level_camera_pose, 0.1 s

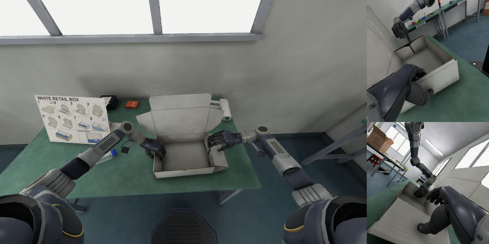R 167 574 331, -65 75 -4, -75 -66 -4, 68, tips 15 4 124, 21 88 126, 4 87 125, -13 87 122, -27 89 109. L -150 647 306, 9 97 -23, -100 9 -2, 18, tips 16 -36 122, 21 -69 125, 4 -69 124, -12 -68 121, -27 -66 109. Base. Head 0 48. Camera 1448, 0 75 67, 100 0 0
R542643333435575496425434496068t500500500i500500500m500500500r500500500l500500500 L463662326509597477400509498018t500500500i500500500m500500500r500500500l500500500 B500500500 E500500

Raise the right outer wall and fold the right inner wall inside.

R535647332439580497421439496055t500504500i500499500l499500500 L462663326508597476400508499003t499479491i500517495m500507498r500503499l500501500
